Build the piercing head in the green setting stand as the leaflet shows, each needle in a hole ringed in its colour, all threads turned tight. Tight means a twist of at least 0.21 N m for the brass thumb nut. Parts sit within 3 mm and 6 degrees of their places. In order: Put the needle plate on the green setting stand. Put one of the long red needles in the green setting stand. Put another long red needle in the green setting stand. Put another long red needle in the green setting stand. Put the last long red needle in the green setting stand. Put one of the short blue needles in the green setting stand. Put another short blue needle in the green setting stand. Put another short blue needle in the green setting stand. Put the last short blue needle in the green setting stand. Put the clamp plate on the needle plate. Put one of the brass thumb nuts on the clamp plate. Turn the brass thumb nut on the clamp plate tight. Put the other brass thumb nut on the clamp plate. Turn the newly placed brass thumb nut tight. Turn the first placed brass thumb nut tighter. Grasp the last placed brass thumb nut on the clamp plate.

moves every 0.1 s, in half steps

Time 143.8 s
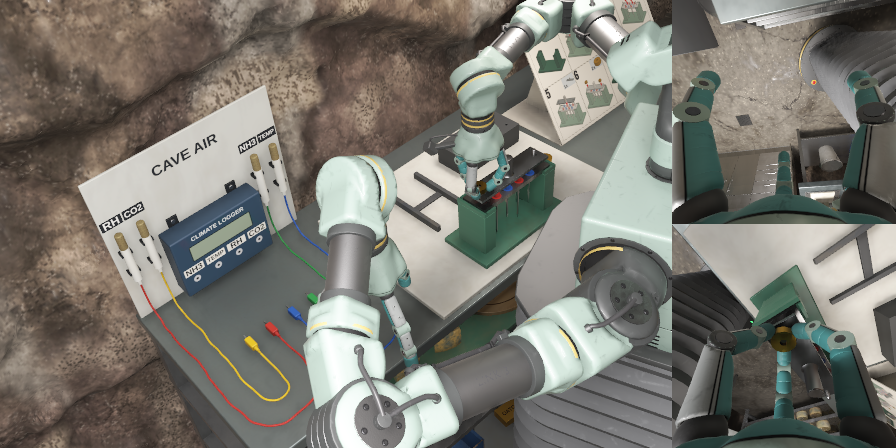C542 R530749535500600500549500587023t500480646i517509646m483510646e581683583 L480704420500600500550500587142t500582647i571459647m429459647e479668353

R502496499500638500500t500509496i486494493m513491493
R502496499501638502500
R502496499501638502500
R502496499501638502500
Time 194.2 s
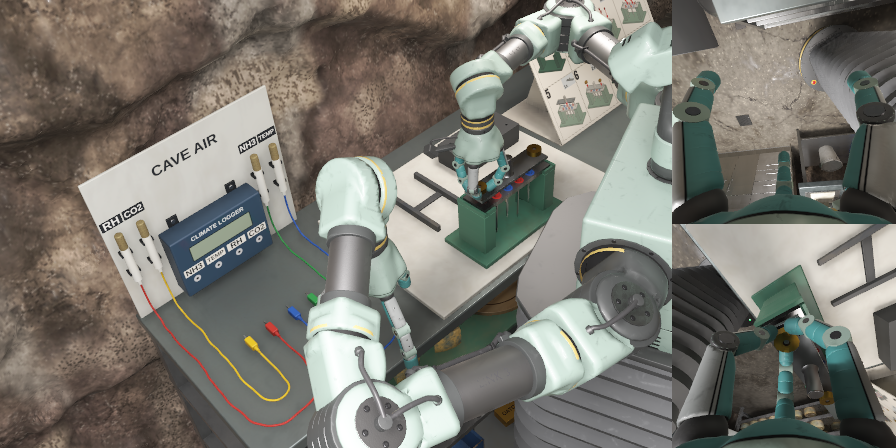C542 R530749534500600500539500592021t500484645i519499644m484512646e580694583 L480704419500600500550500587142t500582647i571459647m429459647e479668353

Ri463504480m526477478
hold
hold
R503498503501536502500t501520488i464503480
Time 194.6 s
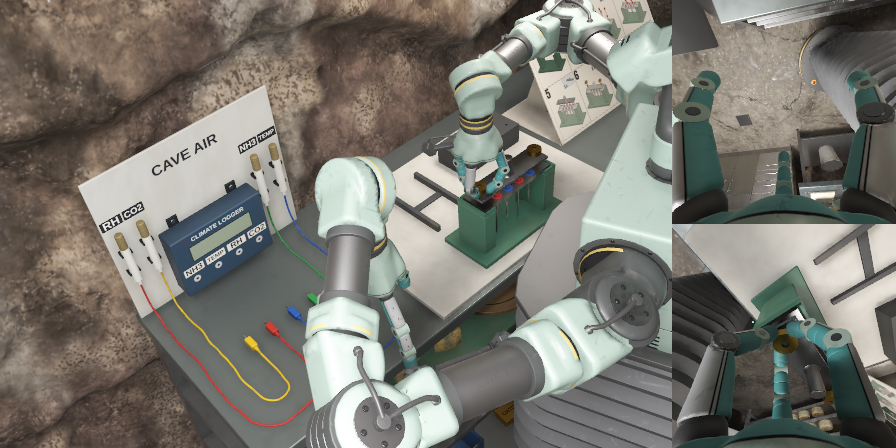C542 R529749534500600500542500591020t500484645i516503645m479505645e580694583 L480704419500600500550500587142t500582647i571459647m429459647e479668353

R505498502499570503500
R508498504498596501500t500518489m533487478
R510496503498596501500t500517490i468495479m536492479
R513496502500568500500t500515492i470491480m539495477
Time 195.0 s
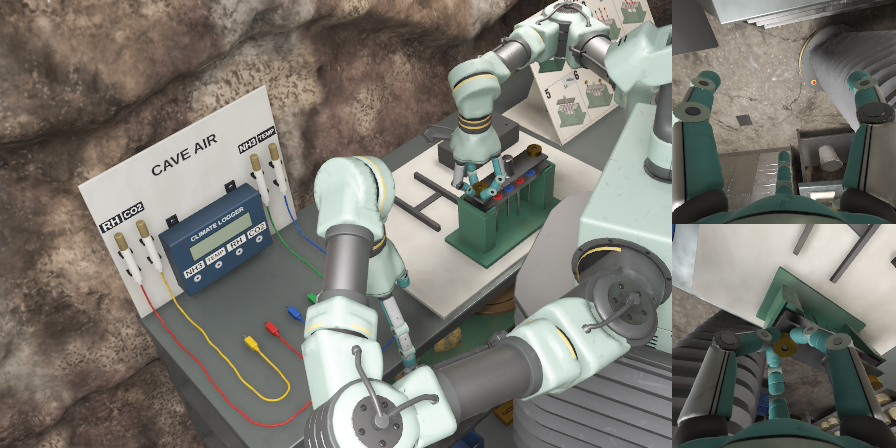C542 R529749535499600500581501558019t500487643i512510644m477498644e580697583 L480704420500600500550500587142t500582647i571459647m429459647e479668353

R512496498500536500500i471489480m539497478
Rt500514492m539498479
hold
Ri470491480m539499479
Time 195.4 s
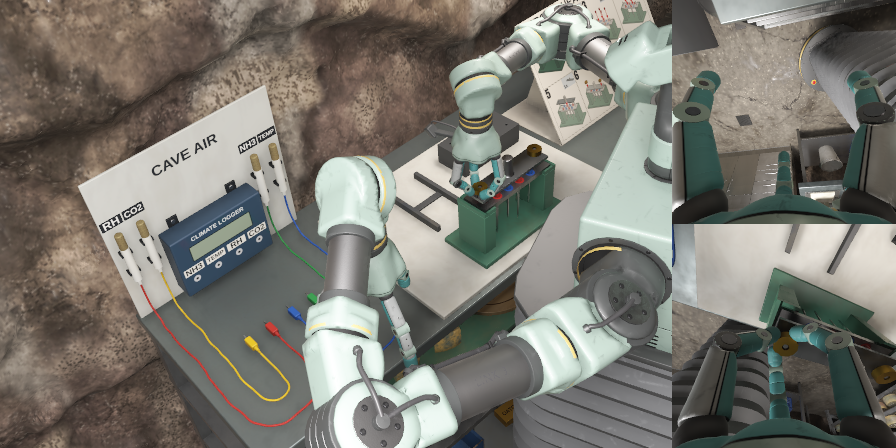C542 R529749535499600500586501551019t500487644i513508645m478499644e580698583 L480704419500600500550500587142t500582647i571459647m429459647e479668353

R510496498499508498500
R510496498499542498500t499513492i471490480m540500478e497516499
R510496498499580498500e494528496
R510496498500610500500t499512493i470490480m540500478
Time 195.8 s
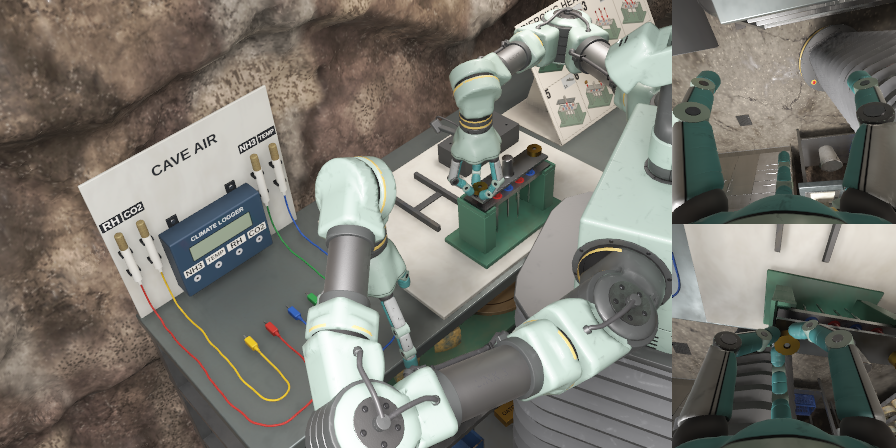C542 R529749535500600500597500524019t500486644i517504645m480504645e580700583 L480704419500600500550500587142t500582647i571459647m429459647e479668353

R509496501500614500500
R509498501500582500500t499512493i465496479
R510496503500544500500t499512493i463500479m534491478
Ri462503479m532487478
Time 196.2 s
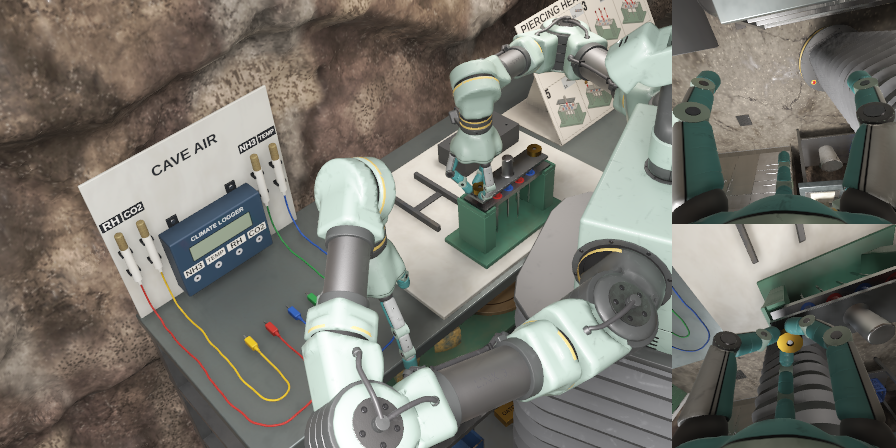C542 R529749534499600500598501480019t500486644i519499644m485513645e579704582 L480704419500600500550500587142t500582647i571459647m429459647e479668353

Ri461504479m531485478
Rt500511494i461505479m531484478
R511498502499508498500i461506479
R511498500499546498500m532483478
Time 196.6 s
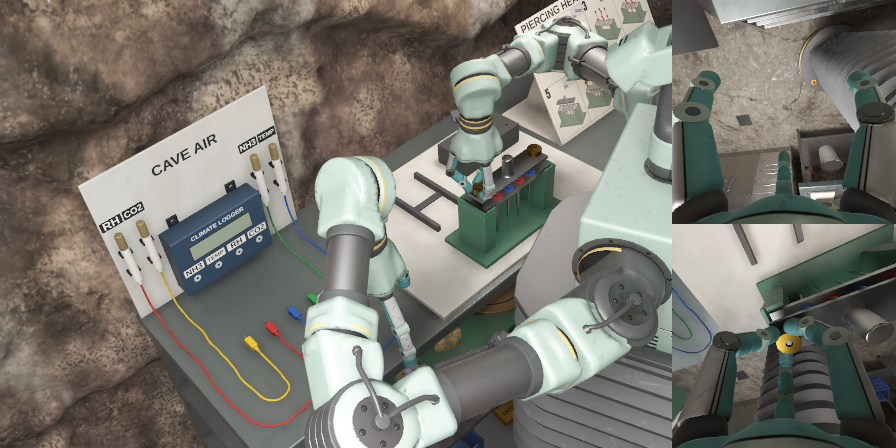C542 R529749535499600500597501477019t500486644i518498644m483513645e579705582 L480704419500600500550500587142t500582647i571459647m429459647e479668353

R511496500499592498500
R511498500500624500500i462508479
R510496498500630500500m529479478e497512497
R510496498500594500500t500511494i465515482m527474477e500498500
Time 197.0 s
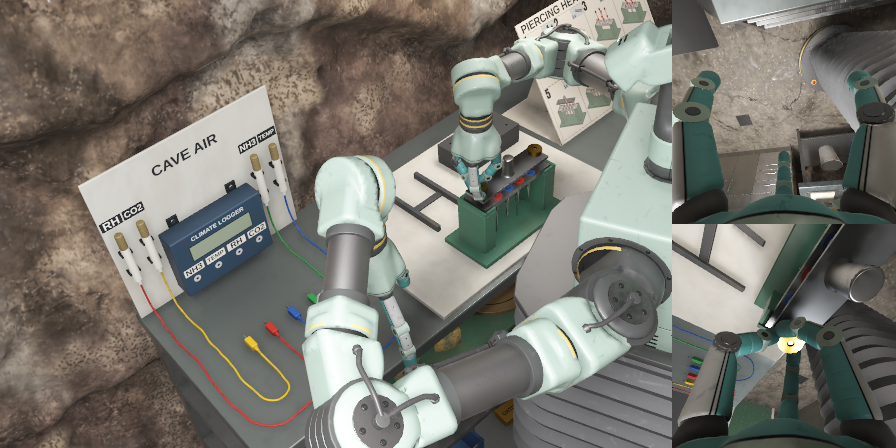C542 R529749535499600500561500421018t500488643i513490640m490521644e579709581 L480704420500600500550500587142t500582647i571459647m429459647e479668353

Rt500511494i468518486m523469478
R511498496501516497500i469519487m524468475
Rt500511494m523467476
Ri470520488m522469477
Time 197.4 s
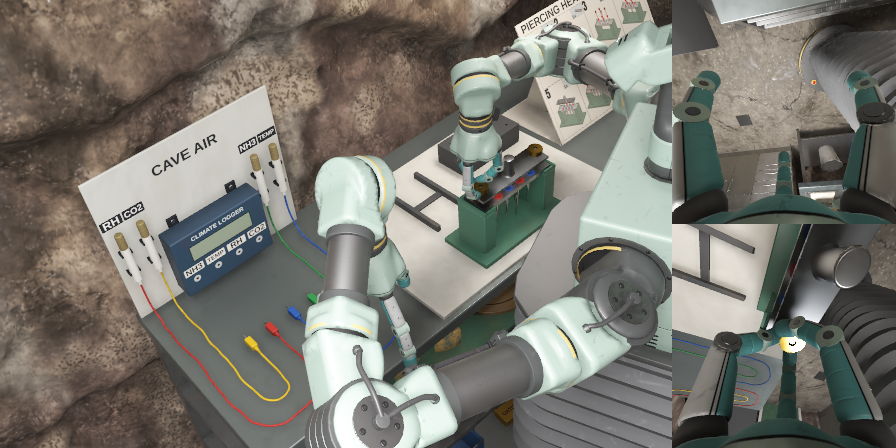C542 R529749535499600500550501414015t500489642i513490640m488514644e579708582 L480704420500600500550500587142t500582647i571459647m429459647e479668353

Rt500509496i475511491m522478482
Rt500503499i491505498m508494496
Rt500499500i501500500m501503500
Rt500498500i501501500m500504500
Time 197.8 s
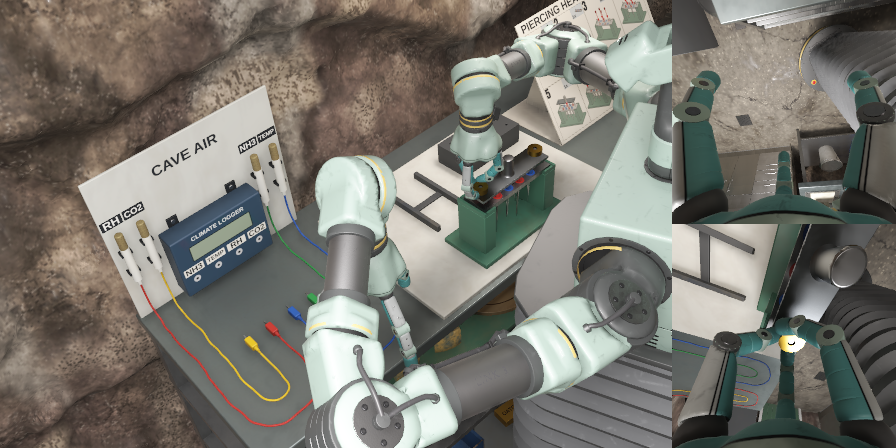C542 R529749535499600500550501414019t500486644i516488640m486514645e579707582 L480704420500600500550500587142t500582647i571459647m429459647e479668353

Rt500497500i502503500m499504500
Rt500498499i502505500m498504499
Rt500491501i511514504m491502501
Rt500489501i512522506m491500501
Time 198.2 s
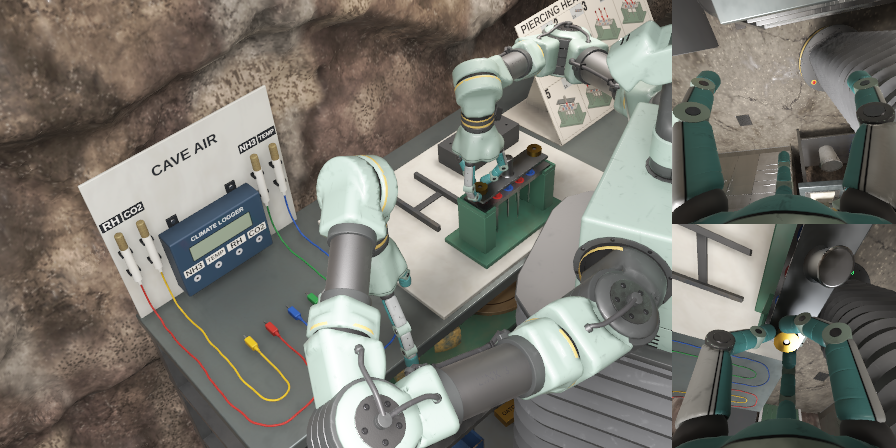C542 R530749535500600500550500413030t500479644i521495642m481518645e579707582 L481704420500600500550500587142t500582647i571459647m429459647e479668353

Rt500488502i510527506m493497502
Rt500495502i504515504
Rt500499501i498506501
Ri497501501
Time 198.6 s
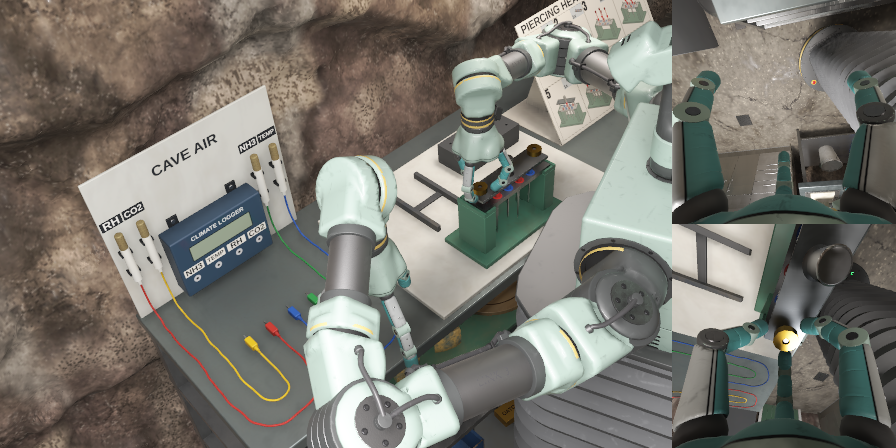C542 R530749535500600500550500413042t500471646i527514646m476515646e579707582 L480704419500600500550500587142t500582647i571459647m429459647e479668353

Rt500501500m500499500
Ri497501501
hold
R504500499
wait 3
R506500498500502500500t500508500i492496500m507496500
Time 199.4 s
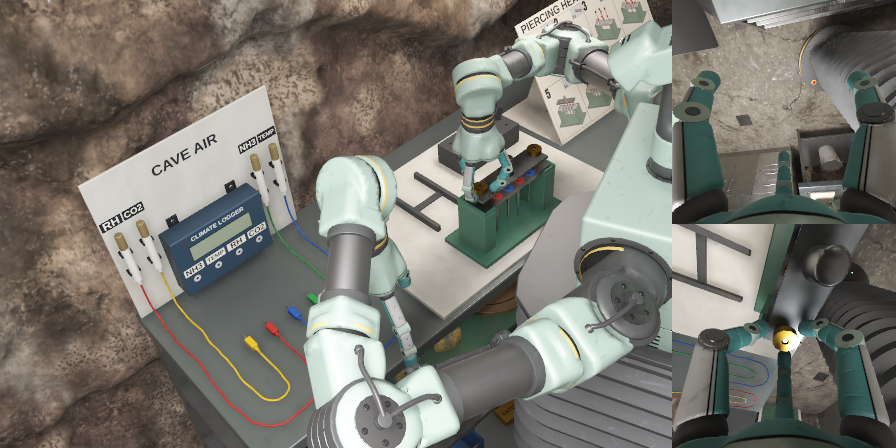C542 R530749535500600500550500414039t500472646i523514647m476514646e579707582 L480704419500600500550500587142t500582647i571459647m429459647e479668353

R508500497500504500500t500512500i489494500m510494500
R506502498501508502500t500512500i489494500m510494500
R504502499501510502500t500507500i491494500m510494500
R504502499500512500500t500508496i491494495m509494495
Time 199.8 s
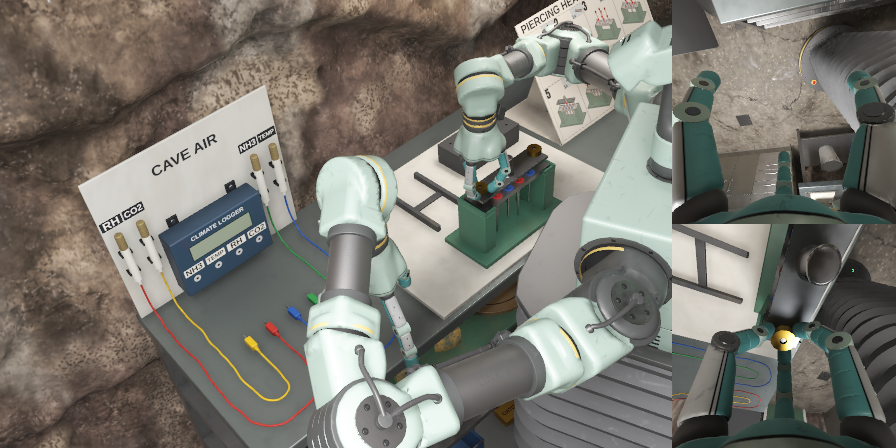C542 R531748535500600501546501411025t500479648i517510648m483511649e579707582 L480704419500600500550500587142t500582647i571459647m429459647e479668353

R502504499498520501500t500515491i481489487m519488487
R503504501498546501500t500522486i473486480m526484480e502504499
R503502501501570502500t500522488i473487482m524485483
R504500501500560500500t500520489i473489483m522484484
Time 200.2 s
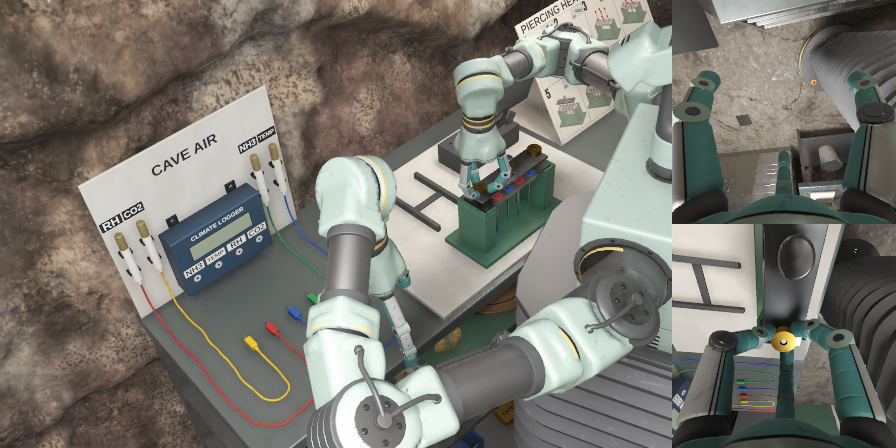C542 R530749535500600500520500402022t500481646i519505646m486513646e579708582 L480704419500600500550500587142t500582647i571459647m429459647e479668353

R504500499500534500500t500519490i472491484m520481484
R504500499500512500500i471494484
Ri470495484m518478485
hold
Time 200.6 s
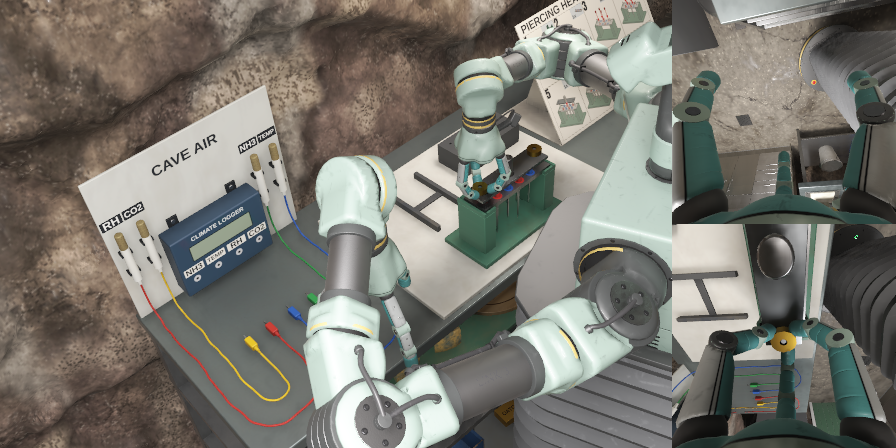C542 R531749535500600500511500401022t500481646i519505646m487513646e579709581 L480704419500600500550500587142t500582647i571459647m429459647e479668353

R504500499500504500500t500522488i467494481m520476482
R504500499500520500500t500524486i465493478m523474479e503496503
R504500499500536500500i464493478
R504500499500534500500m523474479
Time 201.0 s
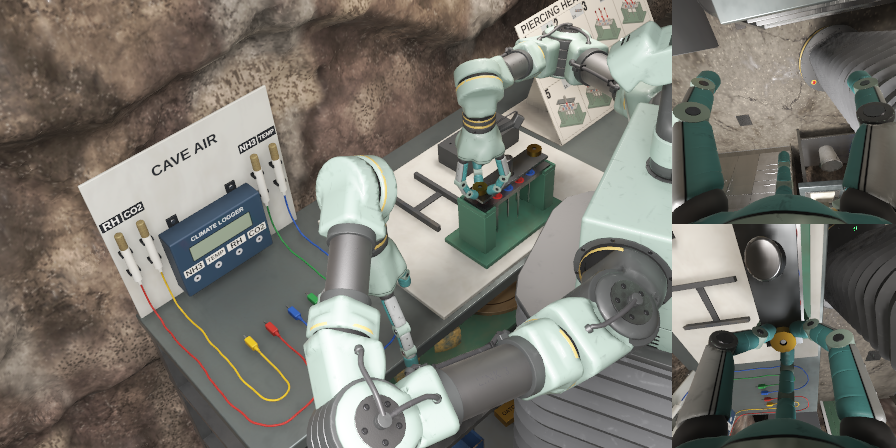C542 R531749535500600500499500400022t500481646i518506646m486513646e579708581 L480704419500600500550500587142t500582647i571459647m429459647e479668353

Ri465493478m522473478
hold
Rt501524486i464494477m522472478
hold
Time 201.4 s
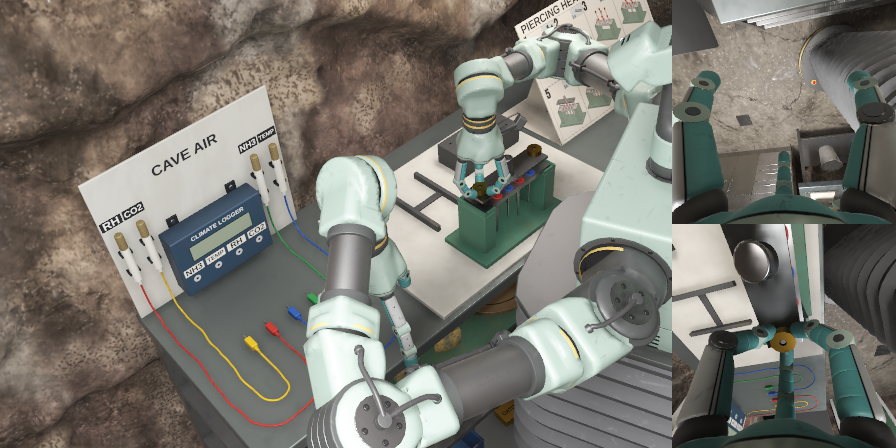C542 R531749534500600500494500400022t500481646i517507646m486512646e579709581 L480704419500600500550500587142t500582647i571459647m429459647e479668353

R503498501t501519491i472491484m521480484
Rt500507497i491496496m507492496
R503496501t500499500i504497501m500501500
Rt500498500i505498501m498502500
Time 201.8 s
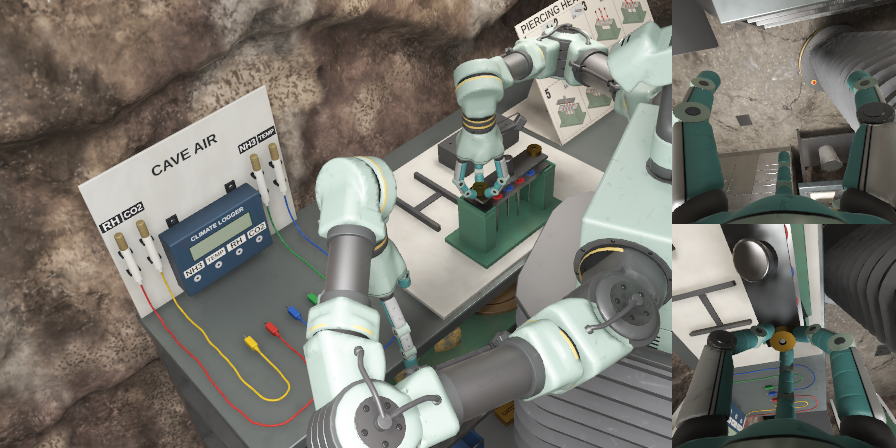C542 R531749534500600500494500400024t500479646i515512646m485513646e579708581 L480704419500600500550500587142t500582647i571459647m429459647e479668353

R503492501t500498500i505499501m497502500
R503482501t500497500i506499500m497502500
R505466502t500493500i510502500m492502500
R513440508t500494500i507503500m493501500
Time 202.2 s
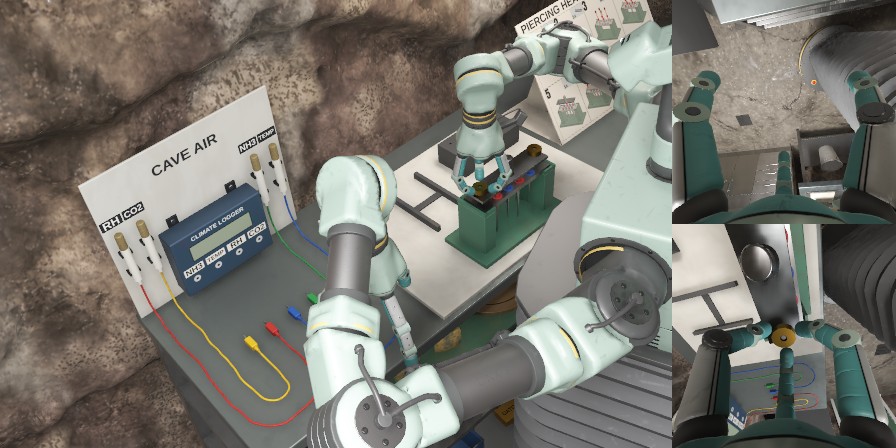C542 R531745535500600500493500400036t500474646i523512646m480515646e579707582 L480704420500600500550500587142t500582647i571459647m429459647e479668353

R528424520m494500500
R556434543
R583462566i500501500
R604488581
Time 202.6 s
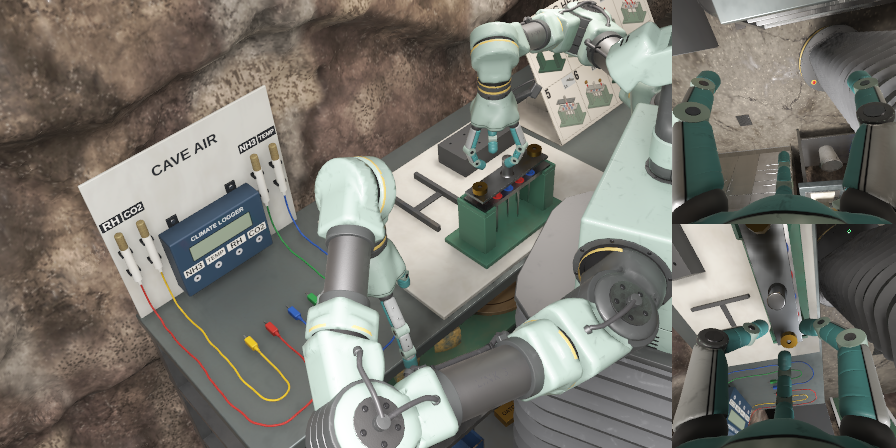C542 R540736543500600500493500400042t500471646i525514646m475515646e588699585 L480704419500600500550500587142t500582647i571459647m429459647e479668353

R610498586498500501500
R607504585
R599512579
R571538555
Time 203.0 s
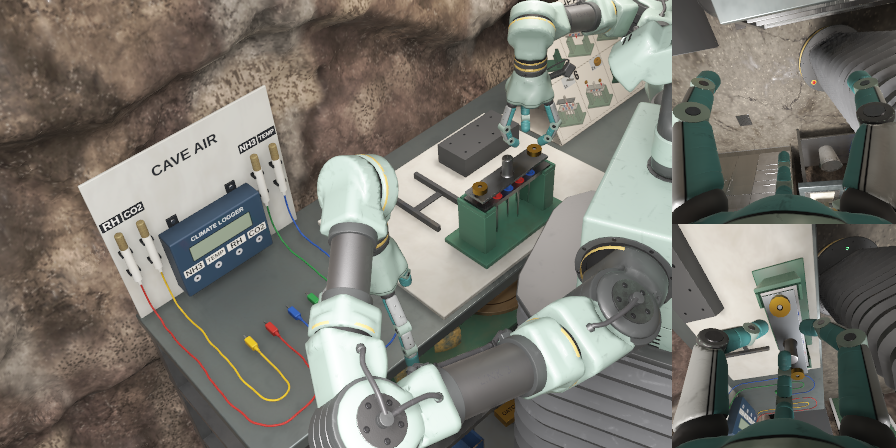C542 R559737557499600499493499400042t500471646i525514646m475515646e617697586 L481704420500600500550500587142t500582647i571459647m429459647e479668353

R538560529
R513564508
R502552499
R499528498
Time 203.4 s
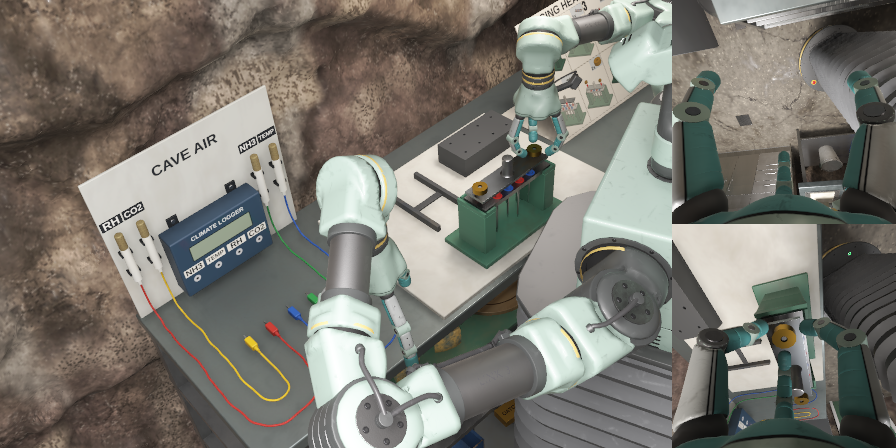C542 R561748560500600499493499400042t500471646i525514646m475515646e626699585 L480704420500600500550500587142t500582647i571459647m429459647e479668353

hold
hold
hold
hold
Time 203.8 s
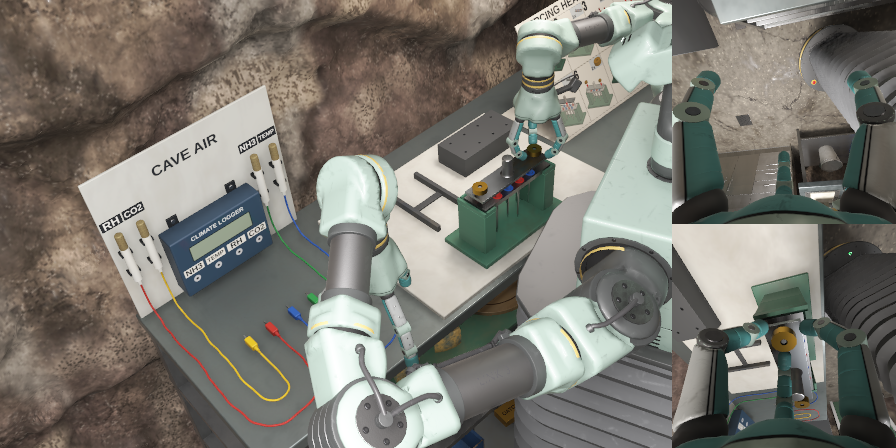C542 R561749560500600499493499400042t500471646i525514646m475515646e627700585 L480704420500600500550500587142t500582647i571459647m429459647e479668353

hold
hold
R501498497
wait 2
R501500497500502500500t500508500i493496500m506496500
R501502496500504500500t500511500i490495500m509494500
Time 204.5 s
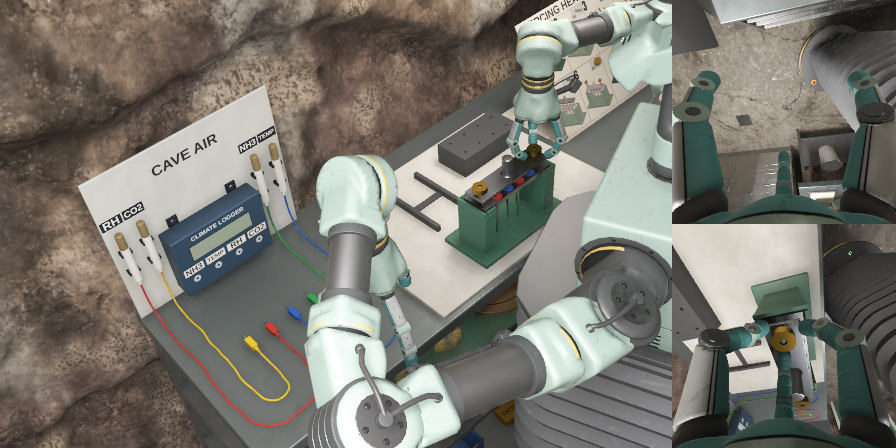C542 R561749559500600499493499400036t500475646i523513647m478514646e626700585 L480704420500600500550500587142t500582647i571459647m429459647e479668353

R501502496500508500500t500511500i490495500m509494500
R501500496500510500500t500499500i490494500m510494500
R499500496500512500500t500506497i495497498m505497498
R499502498500520500500t500516492i483491490m517490490
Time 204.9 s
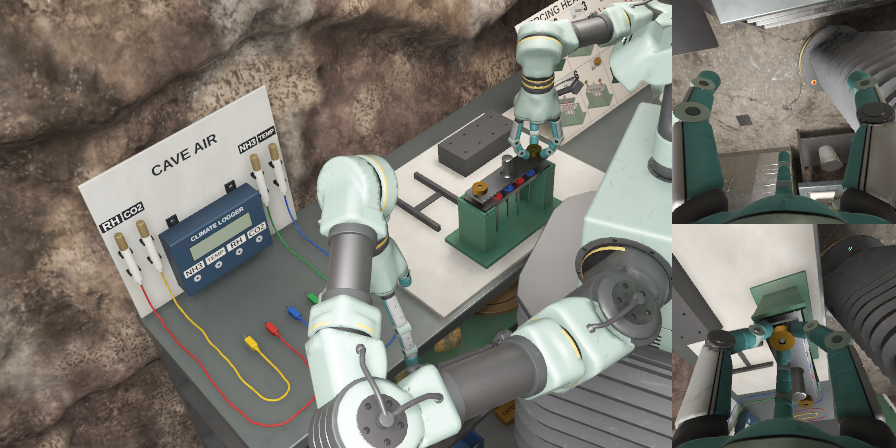C542 R561749559500600500486500401025t500478646i517507647m483509647e626700585 L480704419500600500550500587142t500582647i571459647m429459647e479668353

R500502500500546500500t500525487i472486480m527485480
R500500500500568500500t500526486i469485477m530483478
R502500499500560500500m528482478
R501498497i467489478m526480479
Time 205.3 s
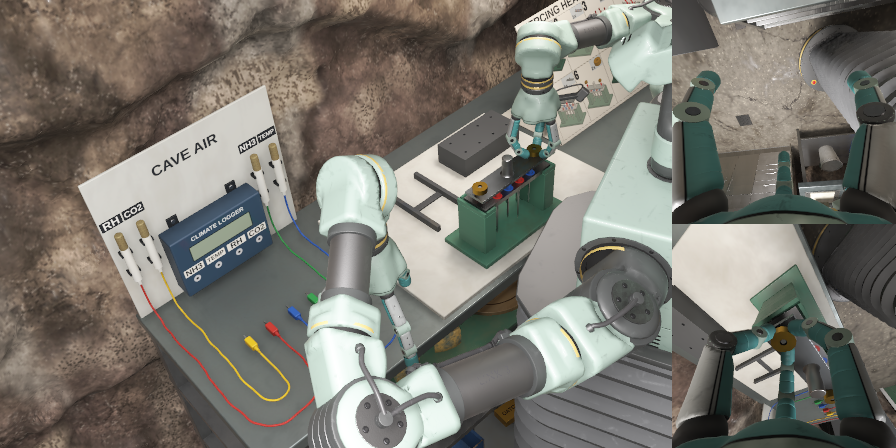C542 R561749559500600499456499410022t500481645i519503645m487513645e626701585 L480704420500600500550500587142t500582647i571459647m429459647e479668353

R501498497501512502500i466492479m524477479
Ri466494479m523476480
hold
R501498497500500500500i465495478m522475479
hold
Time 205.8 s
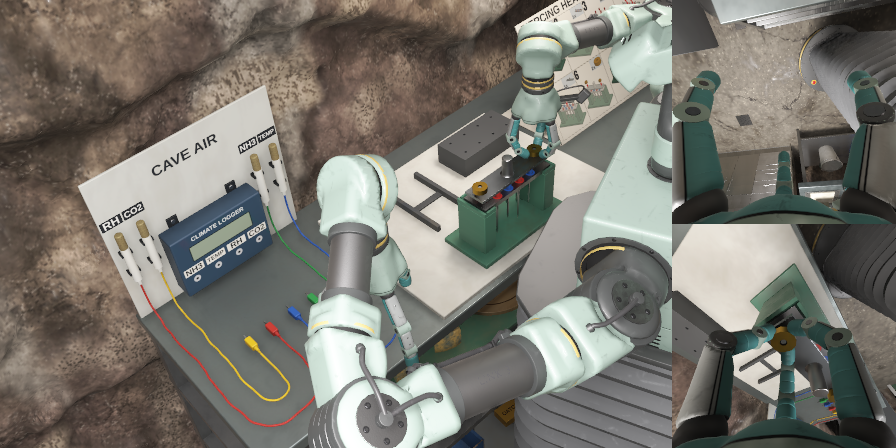C542 R561749559499600500454499411022t500481645i518503645m487513645e626702585 L480704420500600500550500587142t500582647i571459647m429459647e479668353

Ri464496479m522474479
R501498497500504500500
R501498497500522500500i464498478m522473479
R501498497500536500500
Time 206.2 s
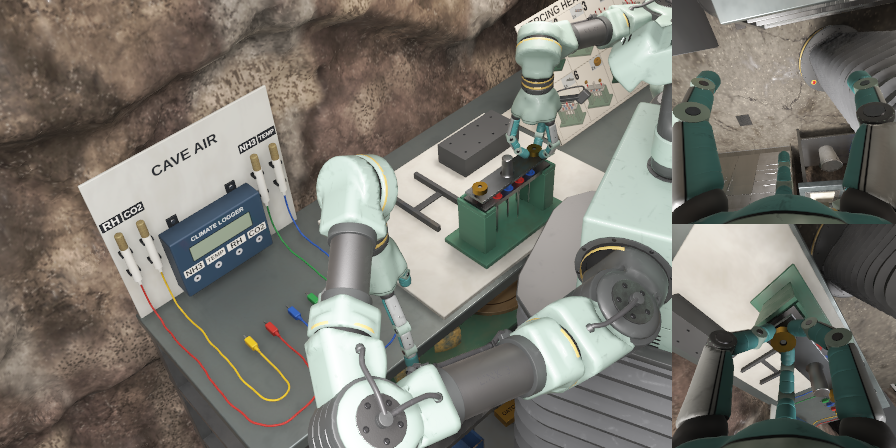C542 R561749559500600500449500414022t500481645i518503645m487513645e626702585 L480704420500600500550500587142t500582647i571459647m429459647e479668353

R501498497500534500500t501524487i463499478m521472479
hold
R501498497500510500500t501524487i462500478m519470479
hold
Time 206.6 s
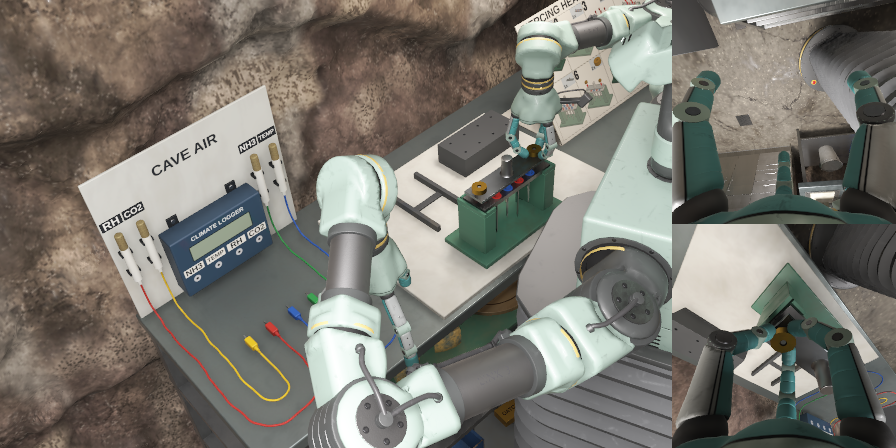C542 R561749559500600500440500420022t500481645i518503645m488514645e626702585 L480704420500600500550500587142t500582647i571459647m429459647e479668353

Rt501524487i462501478m519468479
Rt501519491i469499484m517475484
R502496499t500507497i490498496m506492496
Rt500500499i503495500m500501500
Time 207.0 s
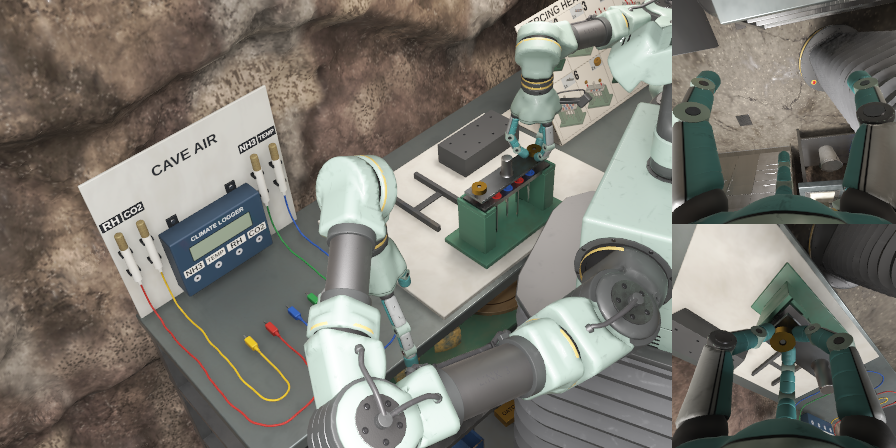C542 R561749559500600500440500420023t500479646i515510646m488514645e626702585 L480704420500600500550500587142t500582647i571459647m429459647e479668353

R502494499t500499499i504497500m498501500
Rt500498500i504498500m496502500
R502494499t500497500i504499500m496502500
R502492499t500487500i514505500m485504501
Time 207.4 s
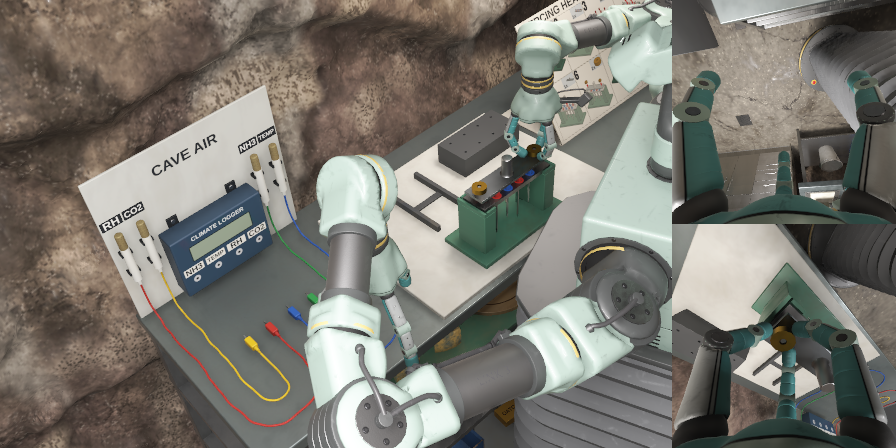C542 R561749559500600499439500421030t500476646i520508646m484517645e626702585 L480704420500600500550500587142t500582647i571459647m429459647e479668353

R502484499t500484500i514509500m484504501
R501472497t500489501i511509501m486502501
R502448499m492501500
R499424503i502503500m496500500
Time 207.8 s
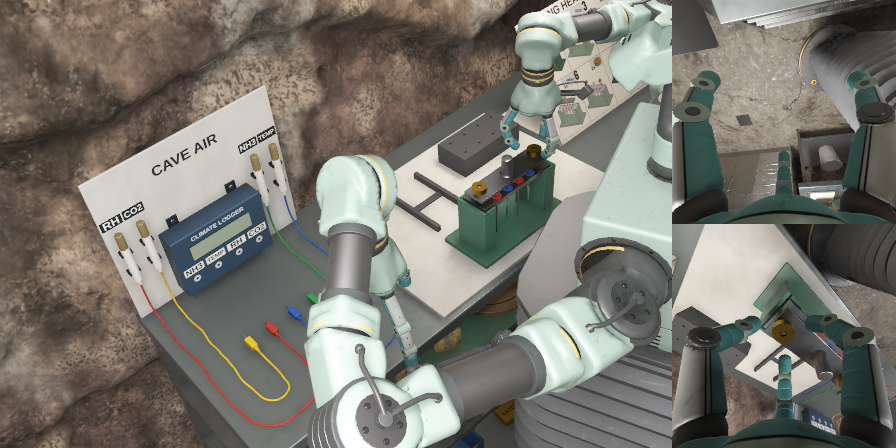C542 R561743559500600500438500421058t500462647i532517647m469519646e625701585 L480704420500600500550500587142t500582647i571459647m429459647e479668353

R486408520i501502500
R469408539
R450424561
R438446576
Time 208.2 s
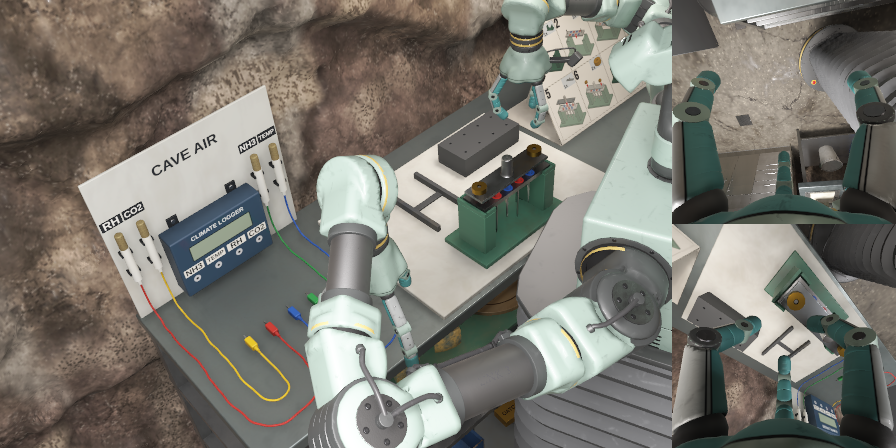C542 R555728567500600499439499421060t500463647i533519647m468519646e619695586 L480704420500600500550500587142t500582647i571459647m429459647e479668353

R435462579
R441470572e454464502
R456478554e467470501
R472484536e477474500
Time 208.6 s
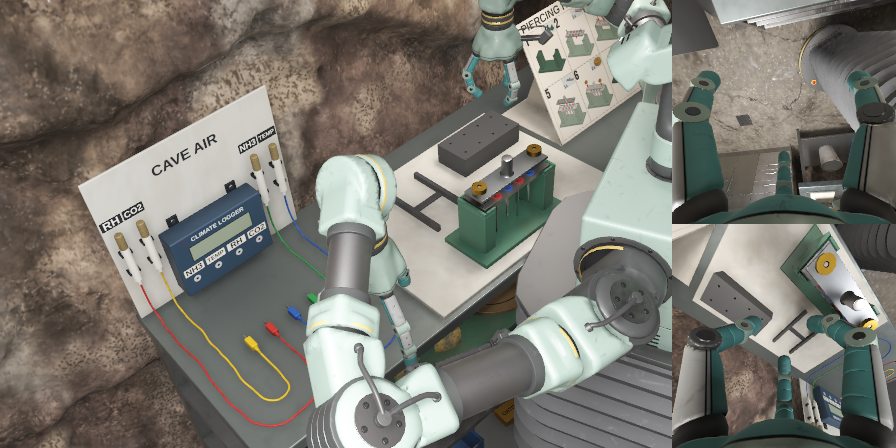C542 R545724579500600499438499421060t500463647i533519647m468519646e611689587 L480704420500600500550500587142t500582647i571459647m429459647e479668353

R487490517e487492500
hold
hold
hold
